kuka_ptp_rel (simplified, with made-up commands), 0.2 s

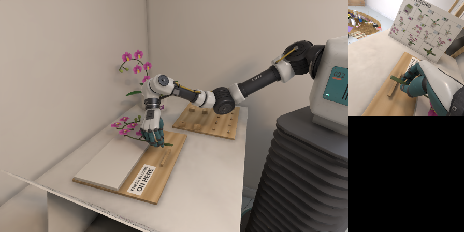R joints 44 31 74 65 -101 -38, 546 -340 880, -20 19 -96, 69 72 0, 4, tips 16 35 125, 22 55 126, 4 53 124, -13 50 122, -28 50 110. Torso joints 306. Base. Camera 824 236 1333, -45 -77 -46, -87 50 2

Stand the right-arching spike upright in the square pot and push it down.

GRIP(0.0)
SET_thumb({thumb_x 0.1, thumb_y 1.1, thumb_z -0.1})
